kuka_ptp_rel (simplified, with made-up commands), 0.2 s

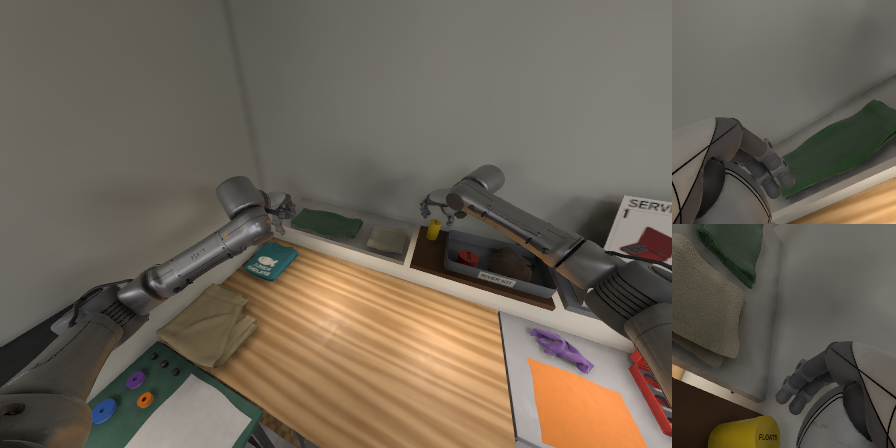R joints 64 46 -52 79 59 -57 -12, 848 -251 421, 30 -27 -92, 66 75 0, 65, tips 12 10 134, 26 92 136, 7 90 135, -11 43 71. L joints 40 48 -30 120 29 -82 50, 688 244 462, 26 -2 -97, -96 8 -26, 45, tips 14 -20 134, 25 -81 135, 6 -81 135, -11 -82 132. Torso joints 926. Base. Head 8 35. Camera 145 12 862, 81 11 -58, 14 -99 0

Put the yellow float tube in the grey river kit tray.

R: PTP_REL {A1 -0.45, A2 -0.55, A3 -0.17, A4 -0.95, A5 -0.31, A6 0.84, A7 -0.45}
R: GRIP(57.9)
R: SET_thumb({thumb_x 0.2, thumb_y 1.1, thumb_z 0.0})
R: SET_index({index_x 0.0, index_y -1.3, index_z 0.0})
L: GRIP(44.7)
